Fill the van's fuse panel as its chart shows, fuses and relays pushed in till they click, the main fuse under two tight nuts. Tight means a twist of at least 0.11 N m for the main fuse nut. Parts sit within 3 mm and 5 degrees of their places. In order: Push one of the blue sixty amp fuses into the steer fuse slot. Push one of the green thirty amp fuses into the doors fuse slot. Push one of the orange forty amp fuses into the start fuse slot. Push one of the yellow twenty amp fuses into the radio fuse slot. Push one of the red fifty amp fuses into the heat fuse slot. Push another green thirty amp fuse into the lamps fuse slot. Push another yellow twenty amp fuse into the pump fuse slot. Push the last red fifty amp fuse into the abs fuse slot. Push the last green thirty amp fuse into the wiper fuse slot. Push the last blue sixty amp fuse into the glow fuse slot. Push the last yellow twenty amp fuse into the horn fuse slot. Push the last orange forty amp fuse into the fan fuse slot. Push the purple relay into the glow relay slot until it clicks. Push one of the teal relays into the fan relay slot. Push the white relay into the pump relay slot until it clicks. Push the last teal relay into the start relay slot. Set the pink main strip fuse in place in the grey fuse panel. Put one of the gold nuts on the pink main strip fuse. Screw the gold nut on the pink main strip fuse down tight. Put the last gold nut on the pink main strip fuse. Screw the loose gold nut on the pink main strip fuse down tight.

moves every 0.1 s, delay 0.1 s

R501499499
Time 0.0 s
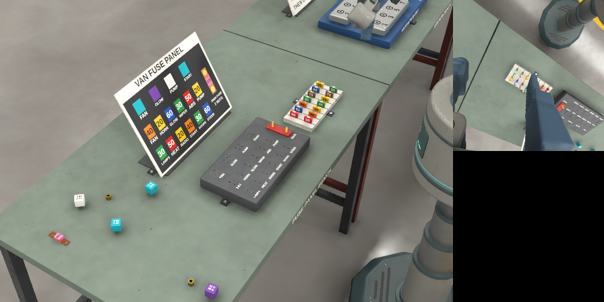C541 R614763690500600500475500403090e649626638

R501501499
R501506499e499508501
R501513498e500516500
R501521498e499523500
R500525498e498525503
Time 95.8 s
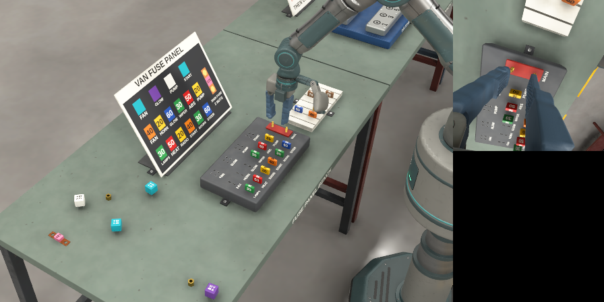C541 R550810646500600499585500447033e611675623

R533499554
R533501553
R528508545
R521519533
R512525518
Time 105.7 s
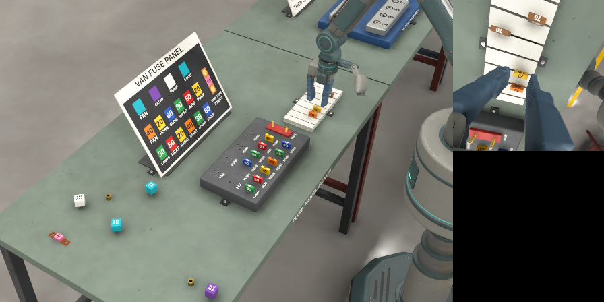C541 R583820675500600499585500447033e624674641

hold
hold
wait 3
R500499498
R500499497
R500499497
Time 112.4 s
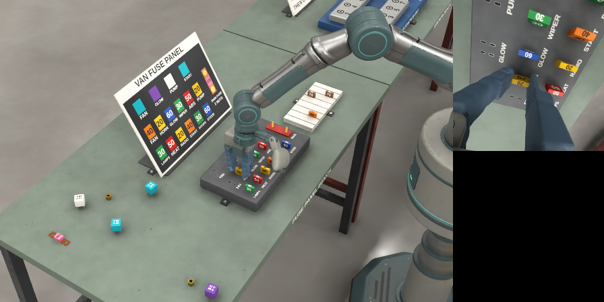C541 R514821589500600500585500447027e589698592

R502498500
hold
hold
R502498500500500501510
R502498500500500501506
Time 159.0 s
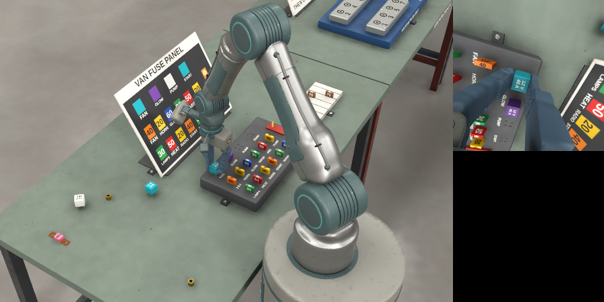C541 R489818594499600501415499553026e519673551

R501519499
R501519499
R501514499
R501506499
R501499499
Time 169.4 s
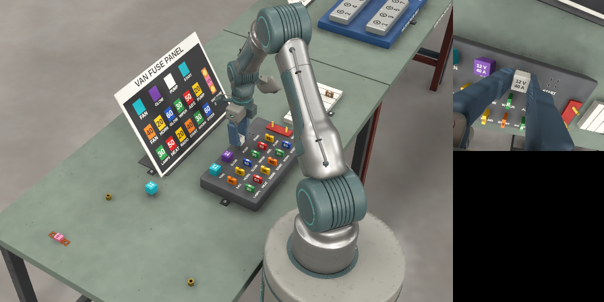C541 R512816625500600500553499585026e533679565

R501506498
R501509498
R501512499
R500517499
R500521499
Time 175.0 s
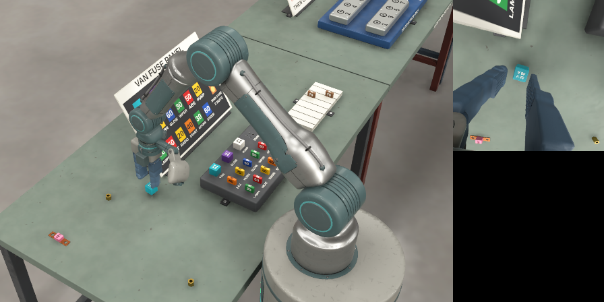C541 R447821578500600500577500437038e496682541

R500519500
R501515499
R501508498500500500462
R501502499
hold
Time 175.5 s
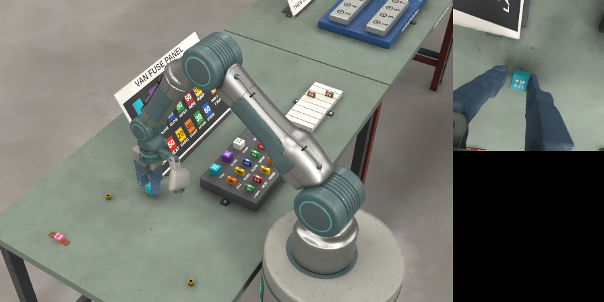C541 R447829579500600500577500437028e493687543

hold
R501497499
R501488499
R501474499
R503455500500501500500
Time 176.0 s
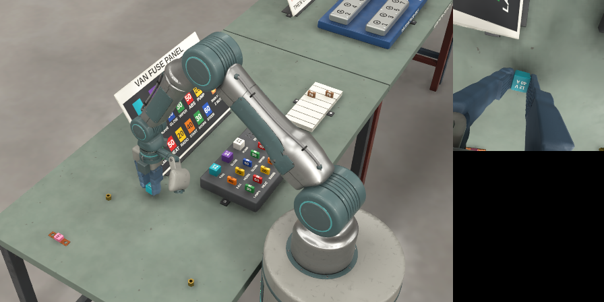C541 R447828579500600500577500437026e493687543

R508444503500504500500
R523452514500513500500
R539471525500522500500
R550488536500528500500
R553495541500531499500
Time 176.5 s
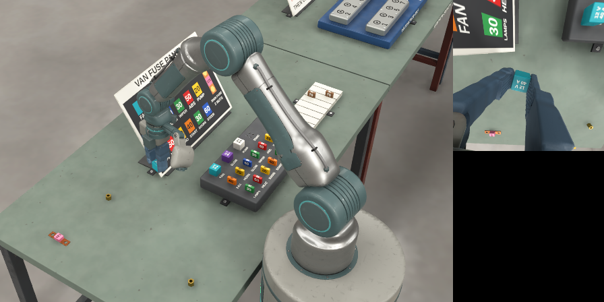C541 R455807584500600500566500425026e505673540

R554499542500532499500
R554499542500532499500
R554499542501531500500
R554498543501532499500
R554499543501532499500
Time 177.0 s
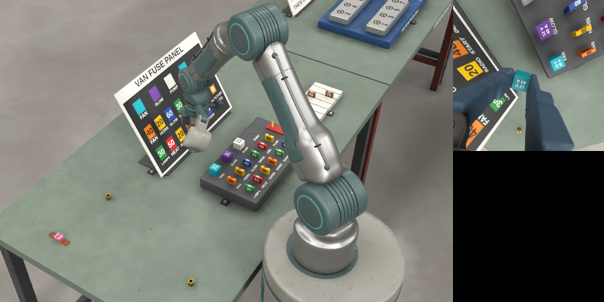C541 R482806605499600499518499402026e519672551

R554499543500532499500
R554499543501531500500
R552499542501530500500
R544507535501526499500
R533515526501520499500
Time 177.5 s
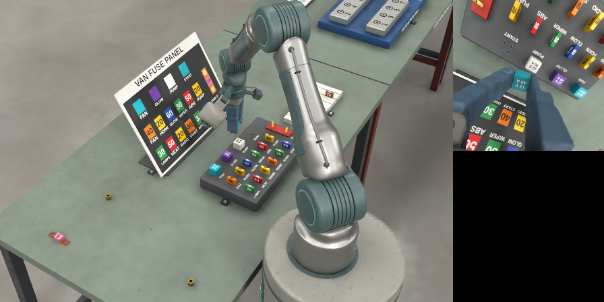C541 R508807627499600499464499407026e533676562

R518520514501511499500
R507517505
R501510499
R500503498
hold
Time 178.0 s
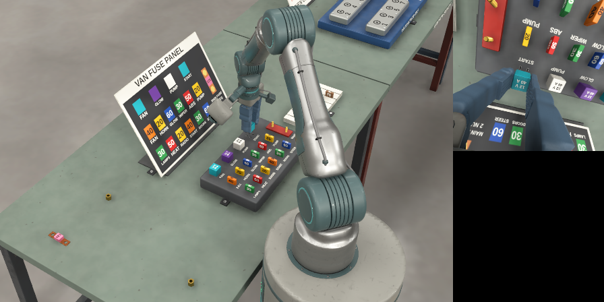C541 R517815634500600500447500415026e536682569

hold
R502499498
R504500497
R504501497
R502502499
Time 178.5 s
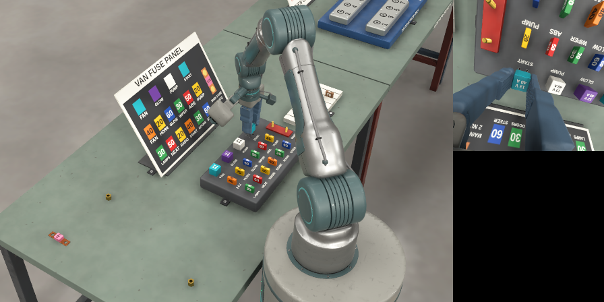C541 R518815634500600500447500415026e537682569

R500504499
R500506499
R501509499
R501512499
R501517499
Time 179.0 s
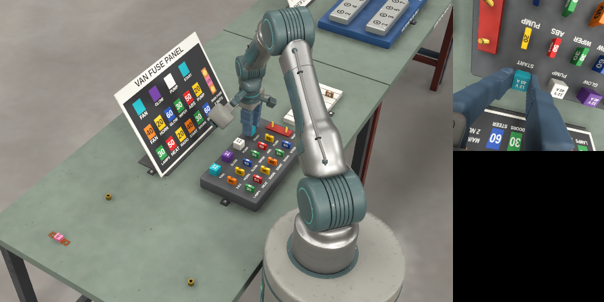C541 R518818634500600500447500415026e536684570

R501521499
R501522499
R501517499
R500508498
R500500498
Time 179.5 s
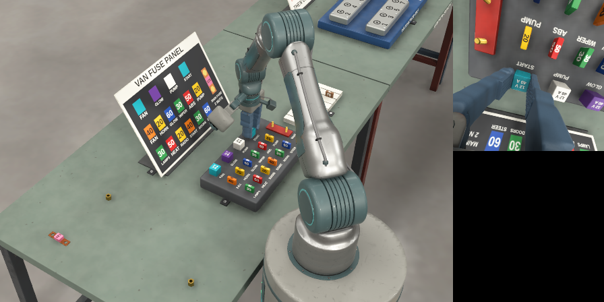C541 R518820634500600501447501415026e536686571

R500498498
hold
hold
R500498498500500501510
R500498498500500501507
hold
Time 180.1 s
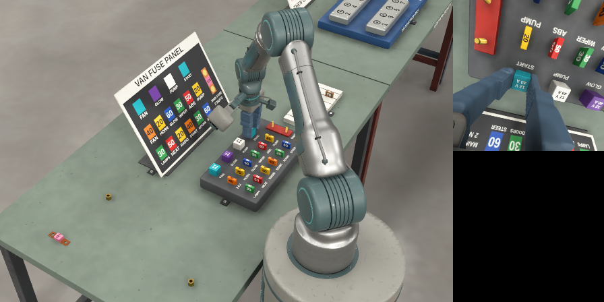C541 R518820634500600500447500415029e536685571

R501498499500500500500
R501497498
R500487498
R496476494
R481472483
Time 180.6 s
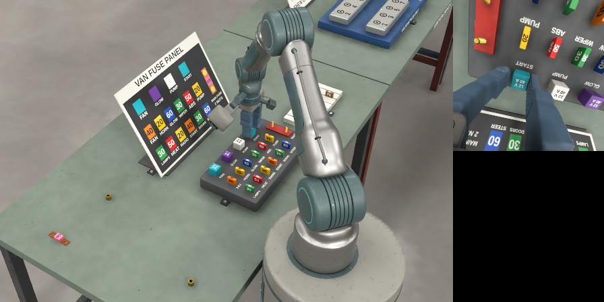C541 R518818633500600500447500415033e536684570

R464478471499500500491
R451487462498500501500
R446494459
R445498457498500501500
R444499457498500501500
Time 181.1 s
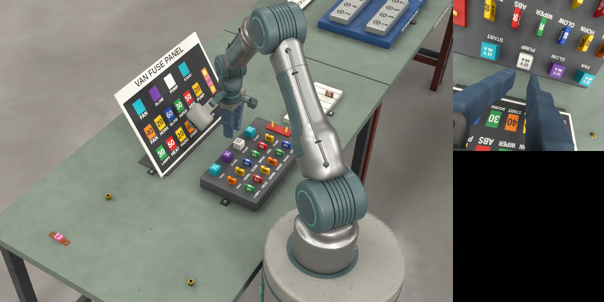C541 R497810618500600499447499416024e525676558

R444499457498500502500
R444499457
R444499457498500502500
R444499457498500502500
R445499458498501502500
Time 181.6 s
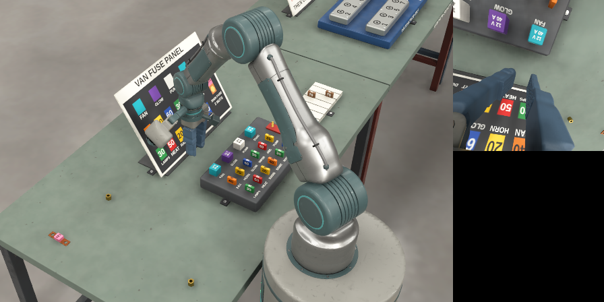C541 R469810597498600496446496416024e511675548

R444498458498501502500
R444498457498500502500
R444498457
R444499457498500502500
R444499458
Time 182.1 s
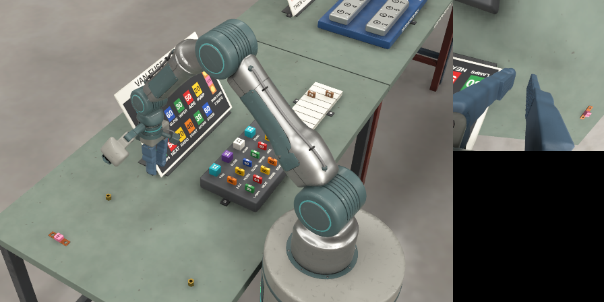C541 R444809578497600494446493416024e499678539

R444499458498500502500
R444499458498500502500
R444498458498501502500
R444498458
R445499457498500502500
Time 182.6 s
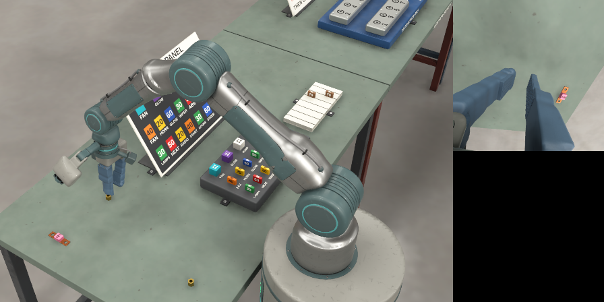C541 R415810558495600491445490417024e486686529

R445500457
R446505459498500502500
R449513462
R463527472499500502500
R477536482499500502500
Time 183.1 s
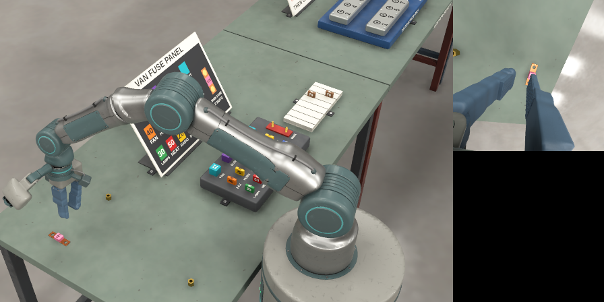C541 R388812538494599489445488417024e472701519

R491534493
R498524499
R501511501
hold
R501500500
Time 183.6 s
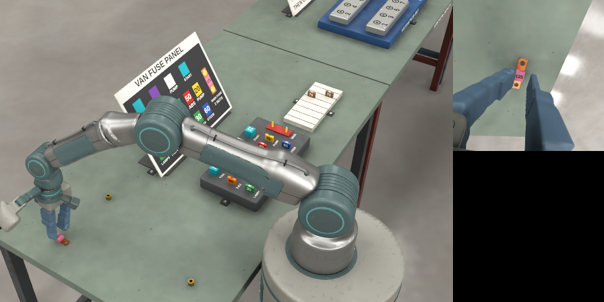C541 R381826533493599488446486417024e466713518

hold
hold
hold
R502498500
R502498501
R502498501
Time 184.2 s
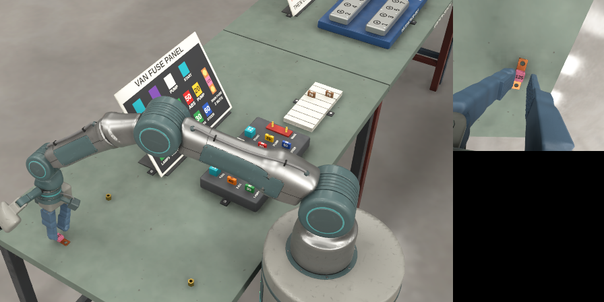C541 R381826533492599488446486417024e466713518

hold
hold
R501502501500501500500
R500505502
R501507502
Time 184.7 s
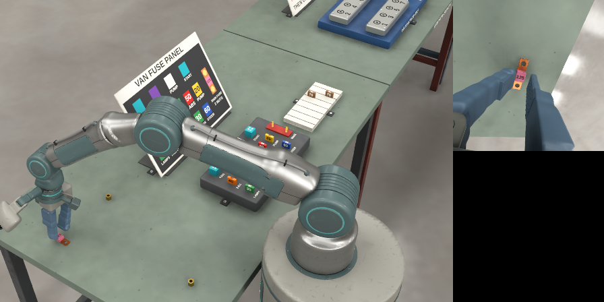C541 R381827533492599488445486418024e466713518

R501506501
R501508500
R501510500
R501510500
R501506500
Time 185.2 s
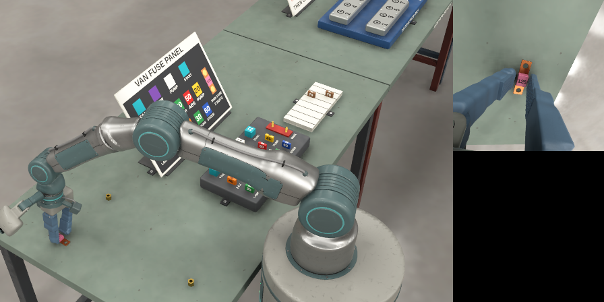C541 R381832534493599488445486418024e465717519

R501502500
R501501499500500500476
hold
hold
hold
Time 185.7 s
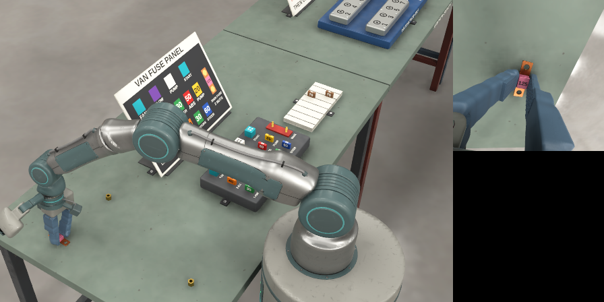C541 R381833534493599488445486418018e465718519

hold
hold
R501498499
R501488499
R503474500
R510454503
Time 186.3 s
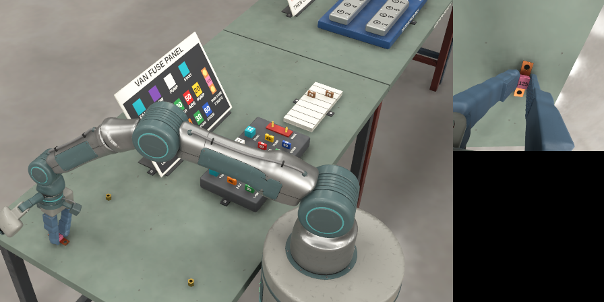C541 R381831534493599488445486418017e465718519

R520444506
R537449512
R553464517
R564482521
R567492522500501499500
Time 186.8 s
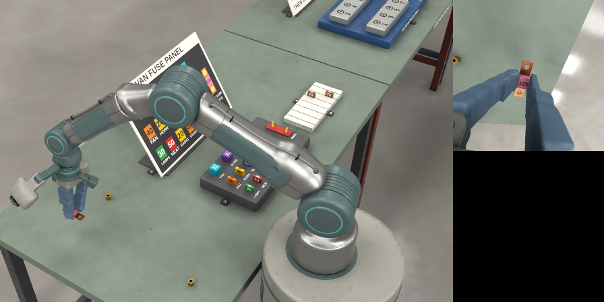C541 R400809540491599488445486418017e479689521

R568499524500504498500
R567500527500507498500
R566500530500513497500
R565500532500518496500
R563499535501523495500
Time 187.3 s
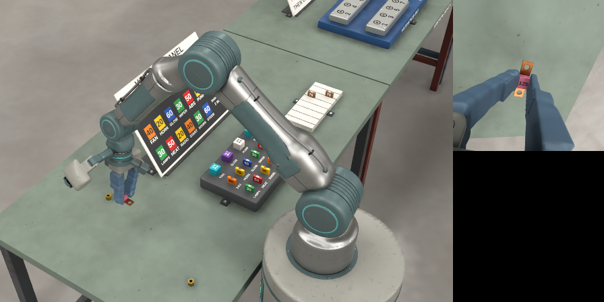C541 R430809553492599489434486426017e492677527

R561499538501528495500
R559499541502534495500
R559500543502538494500
R557500545502542494500
R556500546503544494500
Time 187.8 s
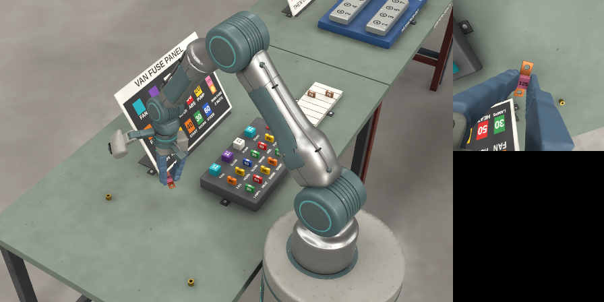C541 R460809572495600493405494470017e507670536

R555499547503545495500
R556499546504545496500
R556499546504545496500
R556499546505545497500
R555499547505545497500
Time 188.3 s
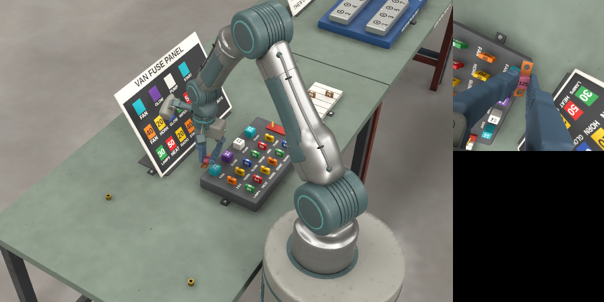C541 R490809597500600500415500552017e522669548

R556499547506545498500
R556499547506545498500
R556499547506545499500
R556499547506545500500
R556499547507545500500
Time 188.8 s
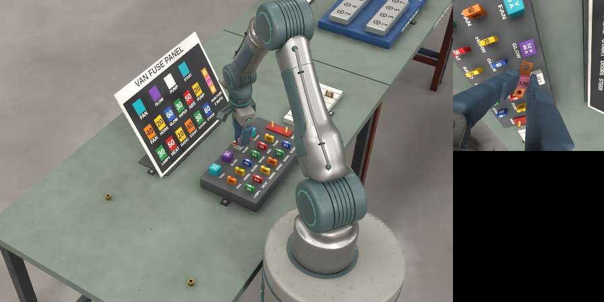C541 R514809618504600506468495595017e533670555

R556499547508545501500
R554499547508544501500
R550500542507540502500
R543501536506533502500
R528506523505522501500
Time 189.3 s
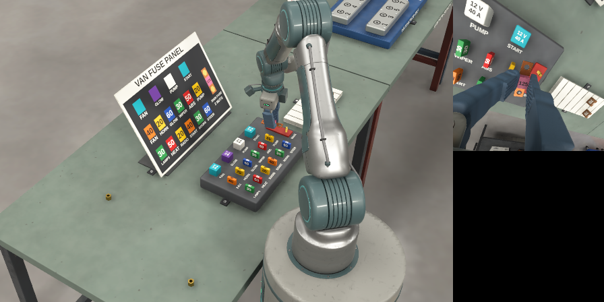C541 R542809641508599513543485589017e547677566

R515511512503512500500
R504509504
R502503501
hold
hold
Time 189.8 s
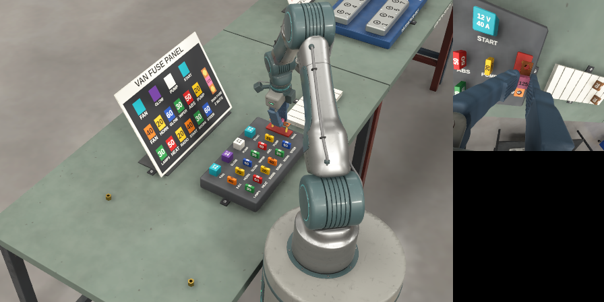C541 R546813645510598515552482583017e549680569

hold
R500499499
hold
R500499498
R500499498
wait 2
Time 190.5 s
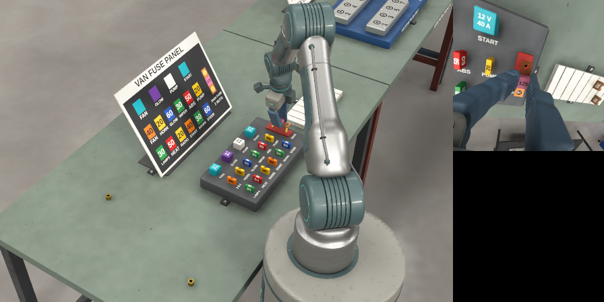C541 R546813645510598515552482583017e548680569

hold
R500500498
R500501498501500501500
R500502498
R501502499
R501503499
R500504499
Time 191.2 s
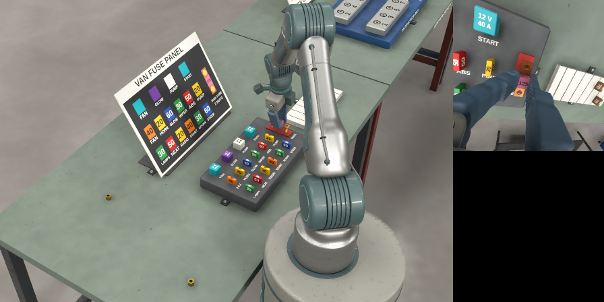C541 R545814644509598515552482583017e548680569

R500507499
R500509499
R501509499
R501506499
R501503499
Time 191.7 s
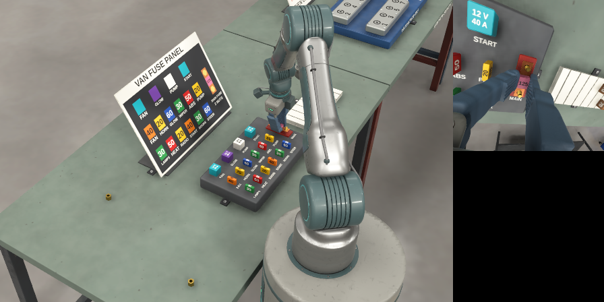C541 R545819644509598515552482583017e548683571

hold
hold
R501499499501500500510
R501499499501500500509
hold
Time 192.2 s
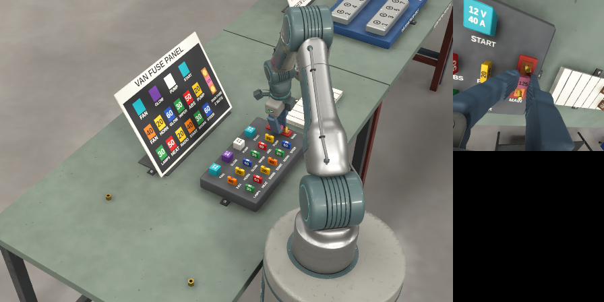C541 R545820644509598516552482583024e548683572

hold
R500492499
R500480499
R491473492500497500500
R474475478499493499500
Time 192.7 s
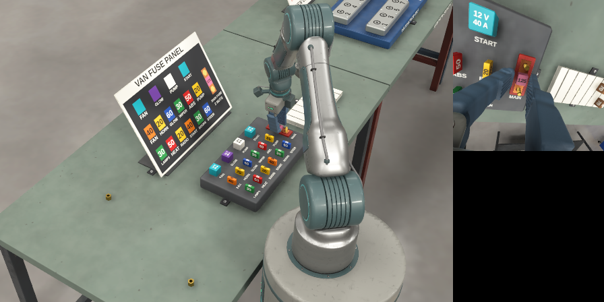C541 R545815645509598516552482583026e548682570

R457483464498490498497
R447491458499488498500
R445497455499487498500
R445500454498486498500
R446500455498486498500
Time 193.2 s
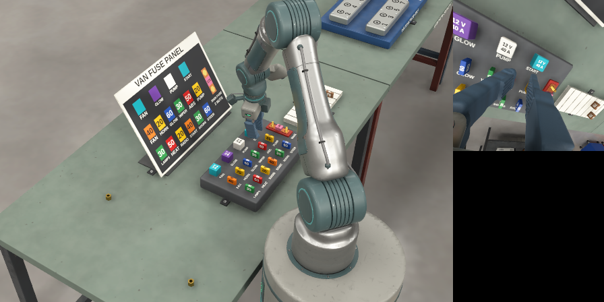C541 R522810627509598516535481592023e538672560

R446499455498487499500
R445499454498487499500
R445499454498487499500
R445499455498487498500
R445499455498487498500
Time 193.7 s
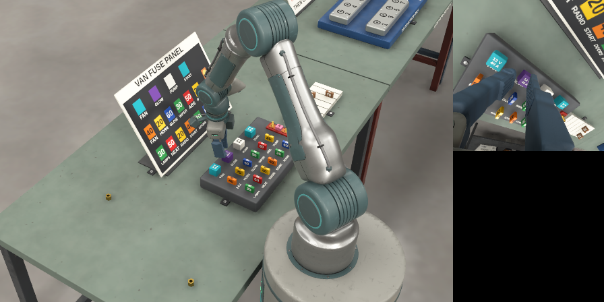C541 R495810605509598516512483598023e522669548

R444499455498486499500
R444499455498486499500
R445499454498487499500
R445499454498487499500
R444499456498487499500
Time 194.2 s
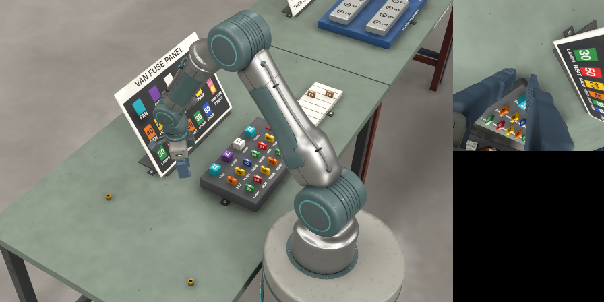C541 R467810583509598516489485598023e507670537

R442499458498486499500
R440499463498486498500
R437499469499485498500
R434499482498485498500
R433499500498485499500
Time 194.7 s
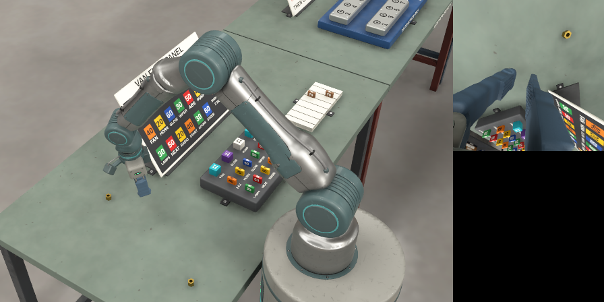C541 R434810564510598516462489592023e489679525

R437501518494486502500
R444505530489487506500
R459516530486490507500
R478533520490494506500
R493540509494498504500
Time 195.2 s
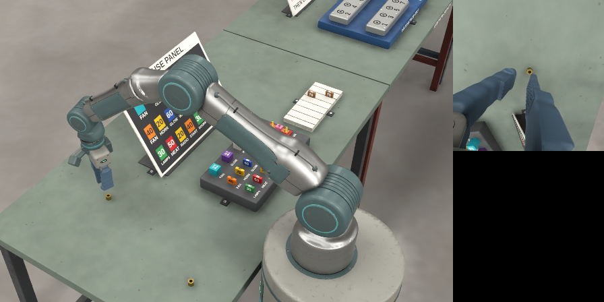C541 R410814574503600503446500584023e480695533

R499533502
R501518501500500502500
R501507500
hold
hold
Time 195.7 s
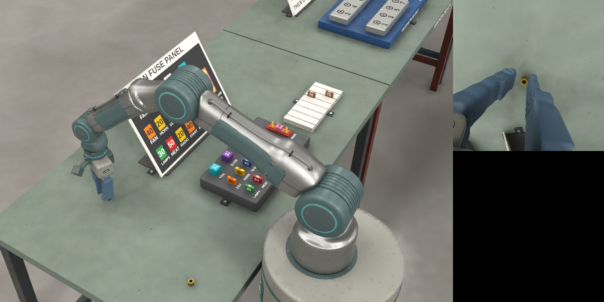C541 R409826575501600500445501583023e477705537

R501499499
hold
R501501500500503500500
R501504502500506500500
R501506502
R501506500
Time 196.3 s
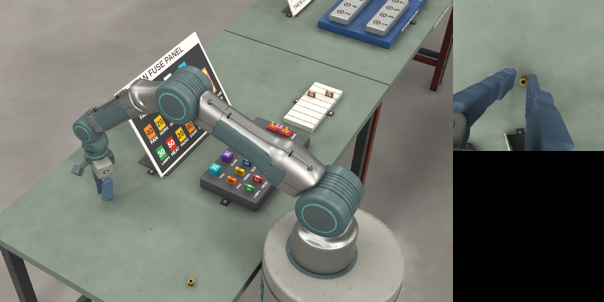C541 R409828577500600500449501586023e477707538

R501508499
R501511499
R501510499
R501506499500501501500
R501503499
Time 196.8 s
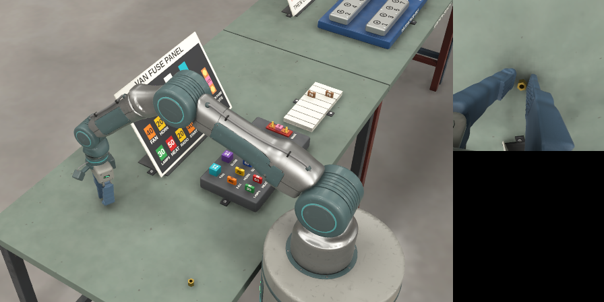C541 R409833577501600500449501586023e476710539

R501502499500500500487
hold
hold
hold
R501499499
R501488499
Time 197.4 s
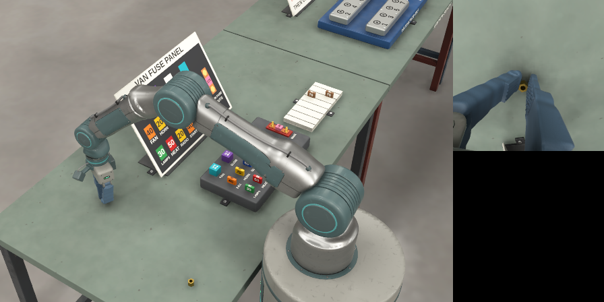C541 R409833577500600500450501586014e476710539

R501474498
R502452497
R506441493500496500500
R519448485500486500500
R536467477500474500500
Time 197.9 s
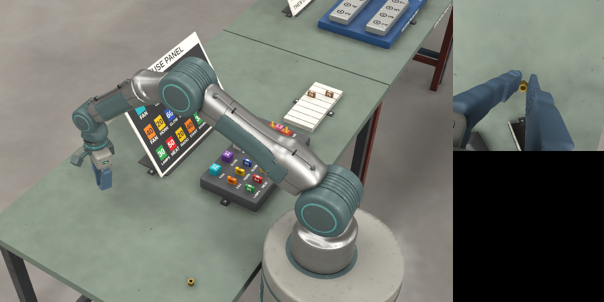C541 R412813574500600500443500582014e482695535

R554486479500466499500
R565494488500463499500
R570499502500461499500
R570499513500460499500
R568499522500460499500
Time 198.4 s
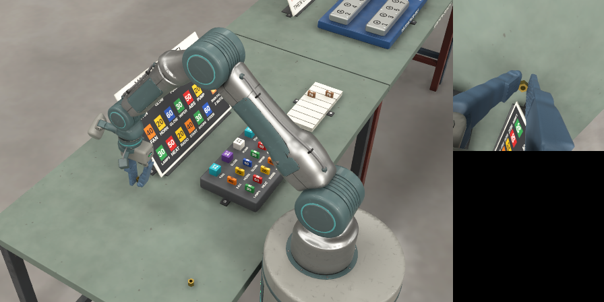C541 R439809570499600501408499538014e494678532

R566499528500461499500
R564499533500462499500
R562499536500462499500
R560499538500462499500
R560499538500462499500
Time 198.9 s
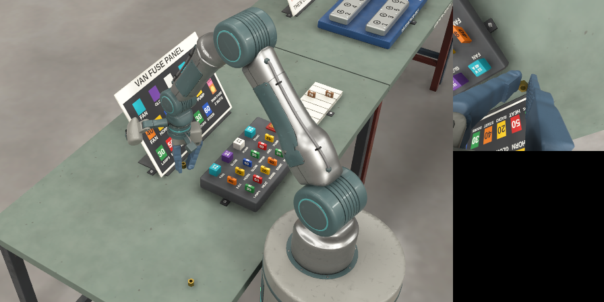C541 R470809585499600500404499472014e511670540

R560499538501462499500
R561499538501462499500
R561499538501462499500
R560498539501462499500
R560498539501462499500
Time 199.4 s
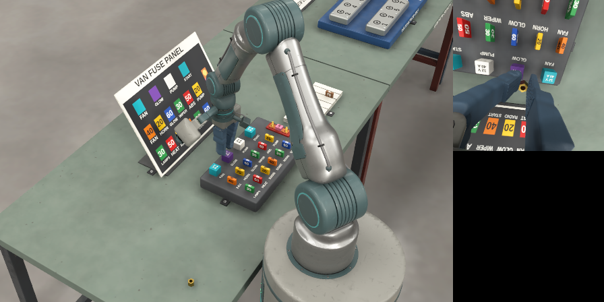C541 R500810604499600499441499419014e526669551

R560499539501463499500
R561499539501463499500
R561499539501462498500
R560498539501462498500
R559499539501463499500
